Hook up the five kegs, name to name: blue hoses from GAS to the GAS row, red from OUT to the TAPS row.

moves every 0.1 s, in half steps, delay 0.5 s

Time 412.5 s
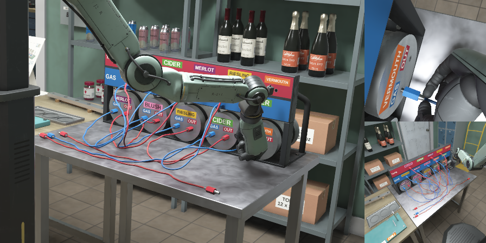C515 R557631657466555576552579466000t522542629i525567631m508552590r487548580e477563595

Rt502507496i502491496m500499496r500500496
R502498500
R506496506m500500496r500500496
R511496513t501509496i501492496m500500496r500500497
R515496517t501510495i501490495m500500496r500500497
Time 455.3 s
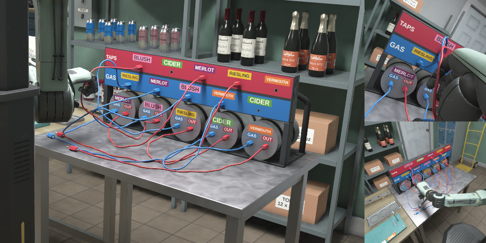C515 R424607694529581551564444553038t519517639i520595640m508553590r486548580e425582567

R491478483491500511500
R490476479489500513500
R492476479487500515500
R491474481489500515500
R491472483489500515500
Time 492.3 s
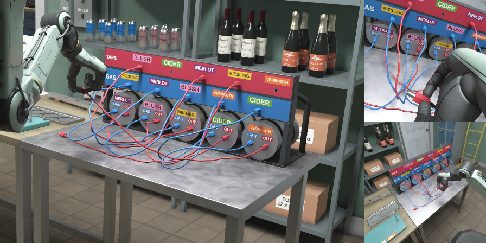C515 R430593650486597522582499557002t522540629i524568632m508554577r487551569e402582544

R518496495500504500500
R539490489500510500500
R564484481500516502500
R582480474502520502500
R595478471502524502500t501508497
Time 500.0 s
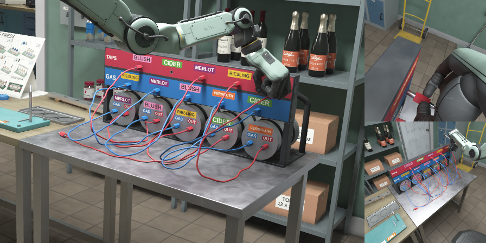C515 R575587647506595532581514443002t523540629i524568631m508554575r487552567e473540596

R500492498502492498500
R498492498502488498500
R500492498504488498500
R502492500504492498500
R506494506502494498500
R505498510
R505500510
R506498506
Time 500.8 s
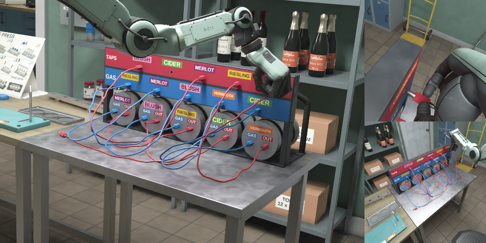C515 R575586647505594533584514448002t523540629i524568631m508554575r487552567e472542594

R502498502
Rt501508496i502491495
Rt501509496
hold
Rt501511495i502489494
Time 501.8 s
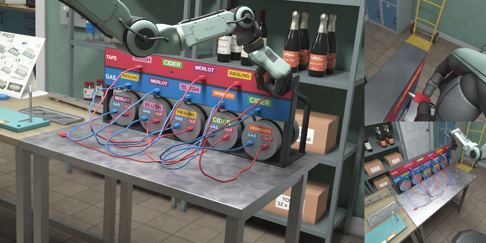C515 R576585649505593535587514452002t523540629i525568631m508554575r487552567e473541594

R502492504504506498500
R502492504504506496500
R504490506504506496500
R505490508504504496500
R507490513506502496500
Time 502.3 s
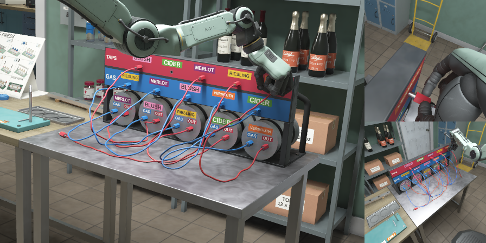C515 R576585649506593536585514450001t522541629i526568632m508554576r487552567e472541594

R507490515506502494500
R507490513
R503492508
hold
hold
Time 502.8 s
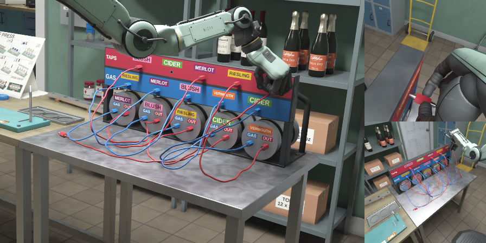C515 R576584650510592539583514446001t521540629i525568632m508554576r487552567e472542595

Rt505516491i503483488
hold
hold
hold
hold
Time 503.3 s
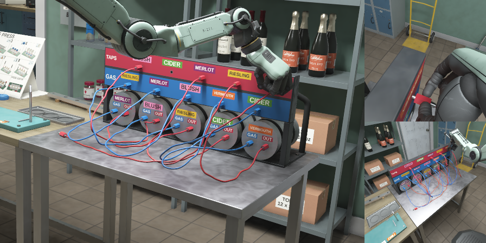C515 R577584651512591540583514446001t521540629i525568632m508554576r487552567e471542595

hold
Rt506517491
R502492506t504512494i501487492
R500496502t501504499i500496498
R500502498t500499500i501500500
R500502498i501501500
R498504496t500499500i501501500
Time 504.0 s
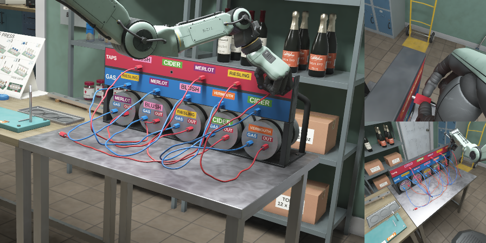C515 R577584651511591540583514445002t521540629i526568632m508554576r487552567e471542595

R493506491502500498500t500499500i500502500
R485508485504500498500t500496500i500504500
R481508480506502496500t500493499i499509499m500499504r500498504
R483506483506502496500t500493500i498510498m500500507r500499506
R491502489t501498500i499505499m500500507r500499506
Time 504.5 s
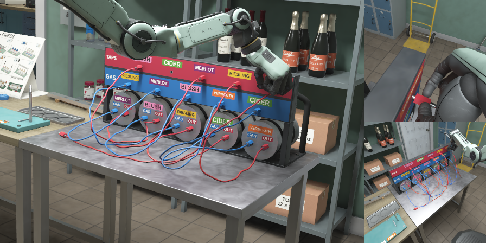C515 R577584651512590541583513446003t521539630i525569632m508554576r487552567e471543594

Rt501502500i499500500m499500507r500499506
Rm499499506r500499505
Rm500499505r500498505
Rt500504500i500495500
R500498500i500494500
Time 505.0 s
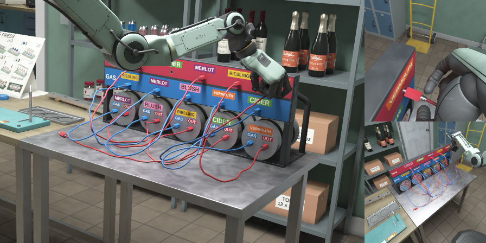C515 R573586647515588545583514446014t521532629i524578631m508553580r487550571e466550590

Rt500503500i501494500
Rt500502500i501494500
Rt500502500i501494500
Rt500502500i501494500
Rt500503499i501494499
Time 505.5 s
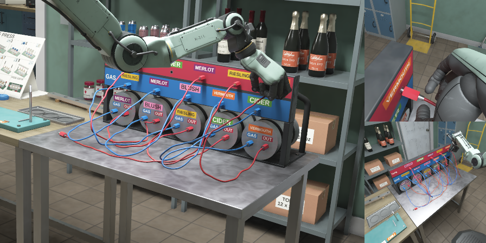C515 R573586647515588545583514446010t522535629i523577631m508552589r487548579e466550590

Rt500504499i500495499
Rt500505500i500500499
Rt500504500
Rt500505500
Rt500505500
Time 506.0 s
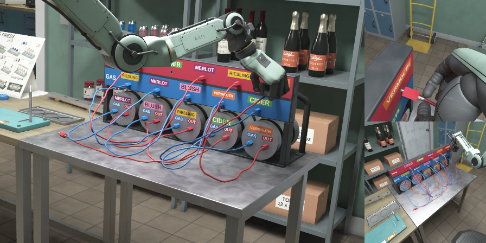C515 R573586647515588545583514446001t522539629i525567631m508552589r487548579e466550590

Rt500505500
Rt501503498i501496498
Rt502508495i502490495m500500497r500501497
Rt502513492i502485492m500499496r500500496
Rt502514492i502485492m500500496
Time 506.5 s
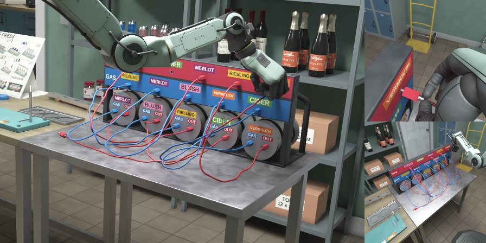C515 R573586647515588545583514446000t522544629i525566631m508552589r487548579e466550590

R502498504t502515492i500485491m500500496r500500497
R503494512t502515491i498485490m500500496r500500497
R507496517t503515491m500500496r500500497
R510496521m500500496r500501497
R514494525m500500496r500501497
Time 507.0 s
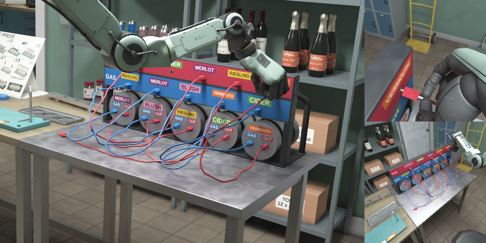C515 R573586647515588545583514446000t523547629i528566631m508552587r487549577e466550590

R518494529
R517494533m500501497r500501497
R515494535
R519492542
R522490548t507515493m500501499r500502499
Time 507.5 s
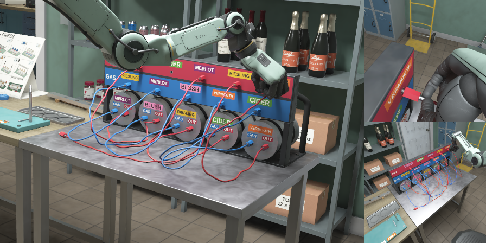C515 R574585647514588545583514445000t520548628i525565631m508552580r487549572e467549591

R526488552
R528488554
R526488552t507514493
R521490544t506507496i502492495m500499504r500498503
R515490535t504496500i500505499m500498509r500499506
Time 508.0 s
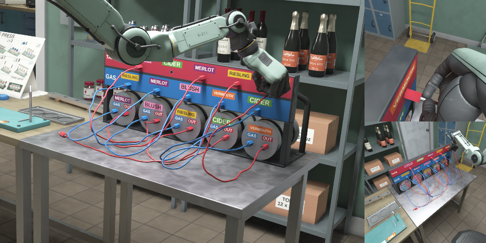C515 R575585649514588544582514445000t517548627i525565630m508553576r487550568e469546592

R510490525500496498500t502488503i498512501m500499508r500496509
R505488514t503486504i498512501m500501506r500497508
R504492502t503490501i499511502m500501505r500499506
R502498496t502497500i499507502m500500505
R501502490i499503501
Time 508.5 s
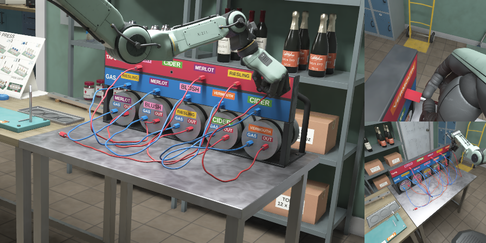C515 R575585649515588545582514444000t517548627i525565630m508553577r487551568e469546593

R499500490t500501500i500498500
R498498494
hold
R500500502i500499500
R500500504i500499500
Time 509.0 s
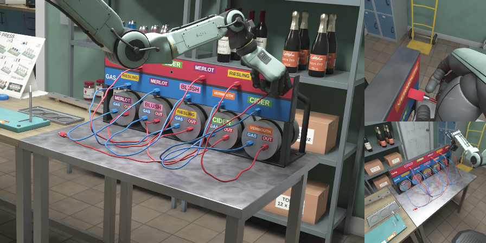C515 R575584650515588545583514446013t522534629i523581631m508553589r487548579e467549591

R498500506
R498500504
R500500502
hold
hold
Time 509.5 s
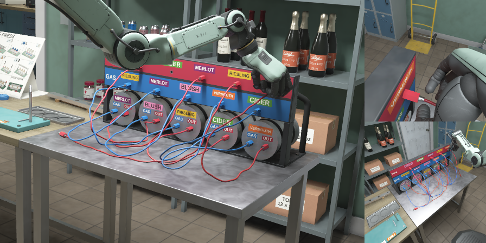C515 R575584648515588545583514446011t522535629i523579631m508552589r487549580e467549591

R500498498t500499500
R497484492i500501500
R491470481
R482460469
R469456459
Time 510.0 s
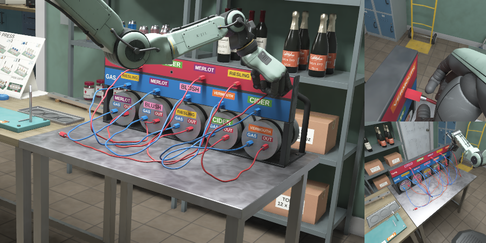C515 R574584649515588545583514446011t522535629i523578631m508552589r487549580e467548591

R445464462498494502500
R422476472496488502500
R406490495496484502500
R400500520496480502500
R397506534494476502500
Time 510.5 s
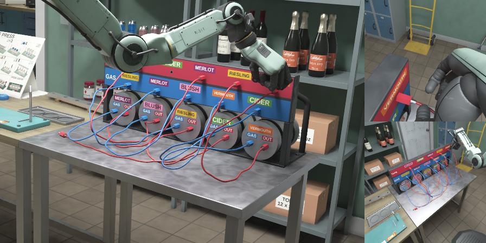C515 R572577644515588545583513446012t522534629i523579631m508552590r487549580e466550589

R399508538494476502500
R399508536494476500500
R399508536494476500500
R399508536496476500500
R399508538496476502500
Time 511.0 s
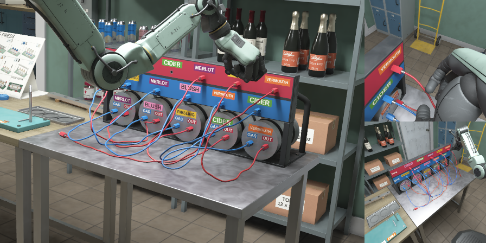C515 R548573641509589544589512457012t522534629i523579631m508553590r487549580e454562584

R399510538496476502500
R399510538496476500500
R399510538496476498500
R399510538496476500500
R401512538496474500500
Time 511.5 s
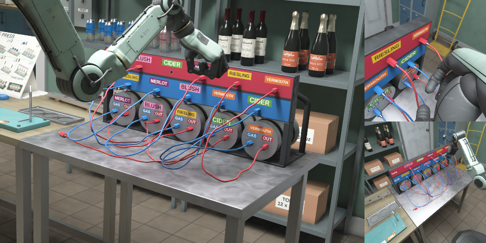C515 R520575651501592540597509477012t522534629i523579631m508553590r487549580e439570583

R401512538498474500500
R401512538498476498500
R401512538498476498500
R401514538498474500500
R403512538498474498500
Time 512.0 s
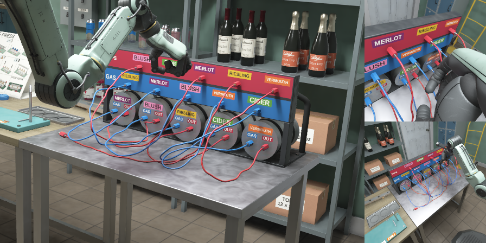C515 R492577661495593536600506499012t522534629i523579631m508553590r487549580e426575581

R403514538498474498500
R403514538500474498500
R403514538500476498500
R403518538500476498500
R405526537498474500500
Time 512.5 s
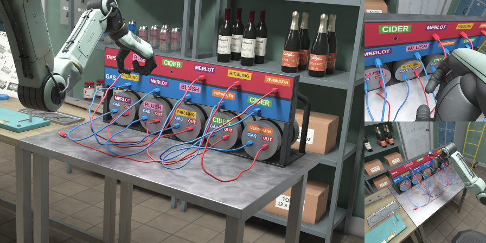C515 R464581671489594531597504522012t522534629i523579631m508553590r487549580e416577579

R407532535498472500500
R411542535500470498500
R415554531500470498500
R424566526500470498500
R432576521498472498500
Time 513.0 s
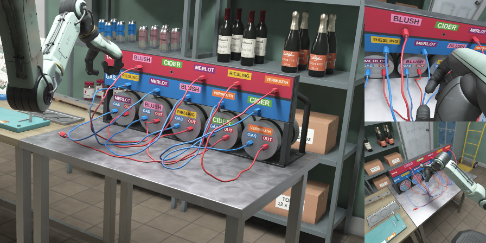C515 R437585682486595527590501544012t522534629i523579631m508553590r487549580e408578578

R443586516498474498500
R455592512500474500500
R471596508500480500500
R486592503500488500500
R496574500
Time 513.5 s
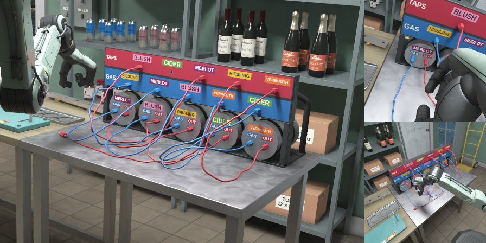C515 R413600690482596520574500568012t522534629i523579631m508553590r487549580e404579576

R502552498
R504528498
hold
hold
hold
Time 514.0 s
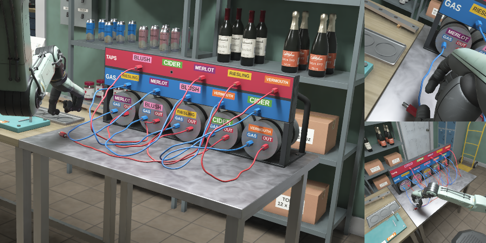C515 R404625692480597515560500580012t522534629i523579631m508553590r487549580e403580571

hold
hold
R500500498
hold
R500500498
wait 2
R497514510
R494528522500502500500
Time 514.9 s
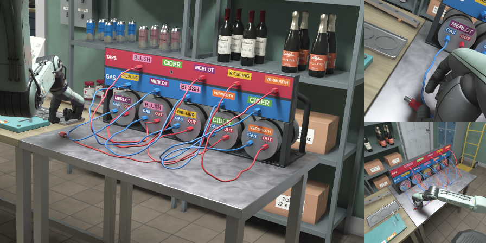C515 R404630692479597516561500580012t522534629i523579631m508553590r487549580e403580570

R489542531500504500500
R489550535500504500500
R494544522
R500532504
R509516491
R515504483
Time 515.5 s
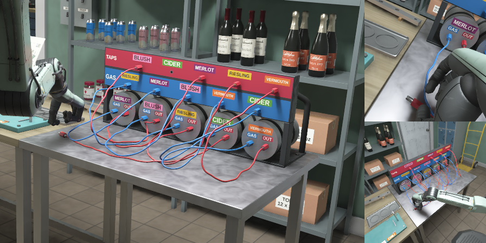C515 R403633694479597516561500579012t522534629i523579631m508553590r487549580e403580572

R517502483
R515506485
hold
hold
hold
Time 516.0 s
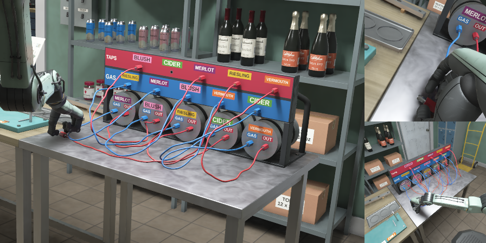C515 R403643698480597516562500578012t522534629i523579631m508553590r487549580e402579577

Rt500504500i500496500
Rt500505500i500495500
Ri501495500
Ri501495500
Ri501495500
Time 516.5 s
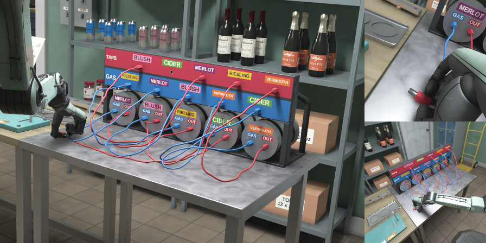C515 R405644695480597516562500578012t522534629i523579631m508553590r487549580e403580574

Rt500501500i500495500
Rt500499499i500497499
Rt501503498i501495497m500500498r500500498
R500496498t501504498m500500497r500500497
R500484498m500500497r500500497
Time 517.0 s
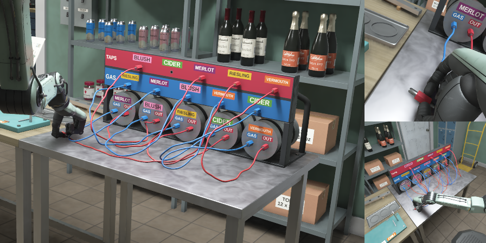C515 R405644695480597516562500578004t522539629i524572631m508553590r487549580e403580574

R500476500i500497499m500500497
R500474500r500500499
R500482500
Ri501496499r500501499
R500498500
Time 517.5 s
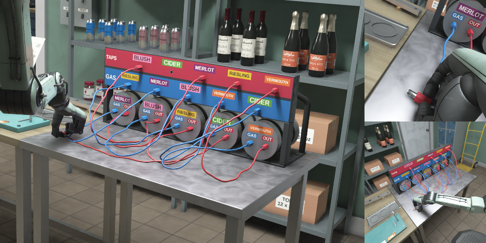C515 R405643695480597516562500578003t522539628i525569630m508553587r487549577e403580574

hold
hold
R499500484
R497500466498498498500
R494500447498494498500
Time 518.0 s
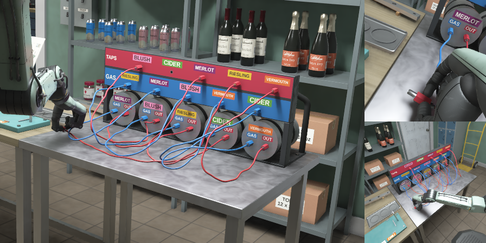C515 R405638695480597516562500578002t522539628i525568631m508553585r487549576e403580573

R493498435500492498500
R493500431500492500500
R493500431498492500500
R493500431498492498500
R493498431498494498500
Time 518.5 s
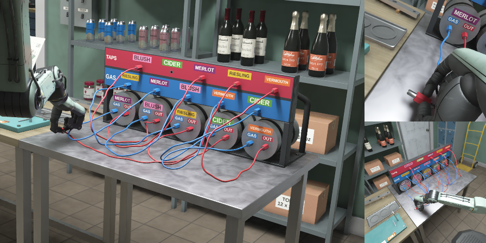C515 R405638690480597515561500579002t522539628i525568631m508553585r487549575e403580570

R497490432498496500500
R503476432
R512452445500508500500
R523430462500516500500
R530418474500522502500
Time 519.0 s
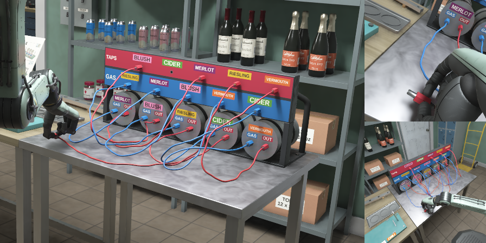C515 R403638670481597513555499583002t522539628i525568631m508553585r487549575e403582551

R533412483500524502500
R533410485500524502500
R533408485500524502500
R533412485500524500500
R531420486500522500500
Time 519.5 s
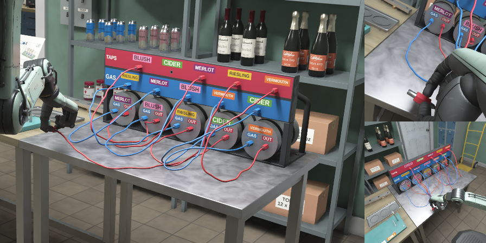C515 R407625655482597515561499579002t522539628i525568631m508553585r487549575e404581535

R523438490500518502500
R514458495500512500500
R508478499
R502494500498502500500
hold
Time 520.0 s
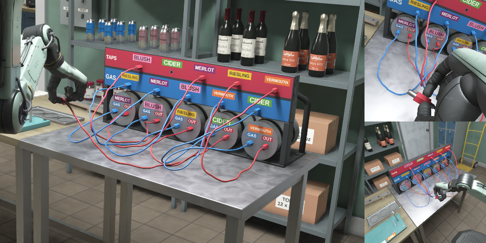C515 R416601650484597520577499563002t522539628i525568631m508553585r487549575e403582537

hold
hold
R517492507500506500500
R535482513500514502500
R556474523500524504500
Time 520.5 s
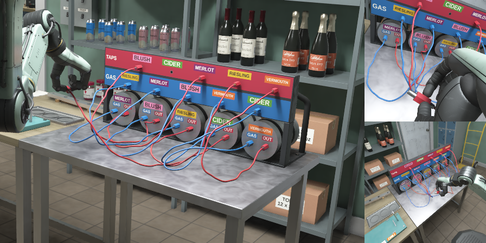C515 R419593649485597521582500557002t522539628i525568631m508553585r487549575e403582542

R574468530502530504500
R582466535502534502500
R583466537502538502500
R583470539502538504500
R581474541502538502500
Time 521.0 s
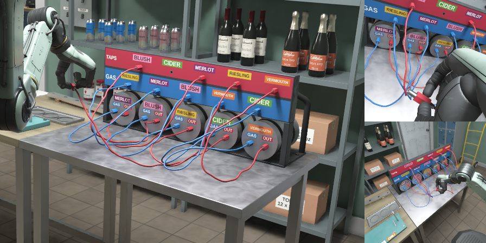C515 R424590651486596522586501551002t522539628i525568631m508553585r487549575e403582546

R575480544504538502500
R571486546504536502500
R568490548504536502500
R564494549504538502500
R564500553504538502500
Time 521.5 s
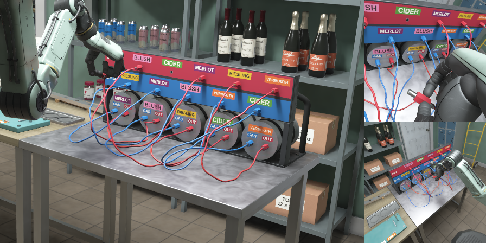C515 R447582662490595528598505519002t522539628i525568631m508553585r487549575e407581568

R564504555506536502500
R564508557508536503500
R563512561508536503500
R559520565506532502500
R553528564506524500500
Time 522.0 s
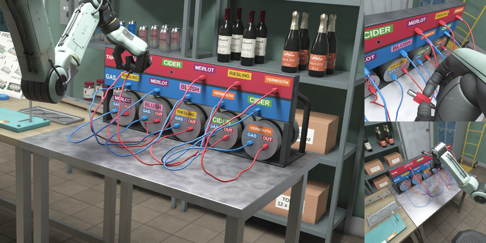C515 R466579675498594534598508484002t522539628i525568631m508553585r487549575e415574588

R540528551504516500500
R525520536504508498500
R511510519
hold
R498500500500500500500
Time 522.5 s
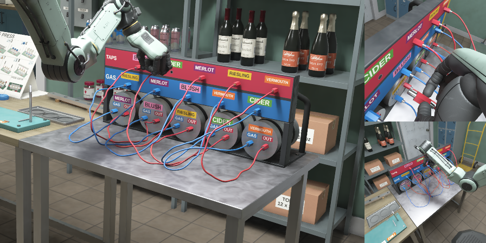C515 R484583692506592538588513454002t522539628i525568631m508553585r487549575e424563606

R498500500
hold
hold
R502498502498498502500
R506496506494496504500
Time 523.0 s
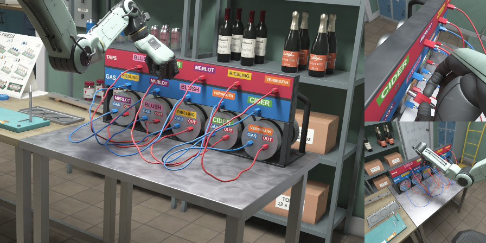C515 R489586699509591539585514449002t522539628i525568631m508553585r487549575e427558612

R507496509492494505500
R507496509492494505500
R507496509494494504500
R507496509496496504500
R507496509498498502500
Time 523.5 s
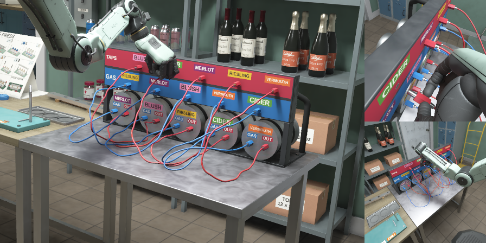C515 R489586700508592538585514450002t522539628i525568631m508553585r487549575e427557613

R507498511
R507502511
R507500511
hold
Rt501505499i501495498
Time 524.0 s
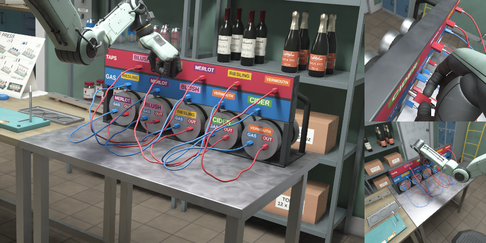C515 R491585702502595533587514453002t522539628i525568631m508553585r487549575e430552617

hold
Rt501506498i501494497m500500498r500500499
R500500502t501507497i501493496r500500498
R500498502500502500500t501508497i501492496
R500496502502504498500m500500499
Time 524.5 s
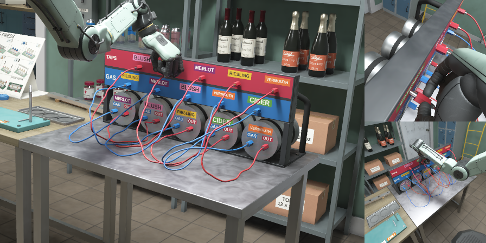C515 R493585704502595532587514453002t522539628i525568631m508553585r487549575e431550619

R500496502504504496500t501509496i501491495r500500499
R500496504504506496500t502509496m500500499
R500496504504506498500
R502496502504504498500t502510495i502489494m500500498r500501499
R502496502504504496500
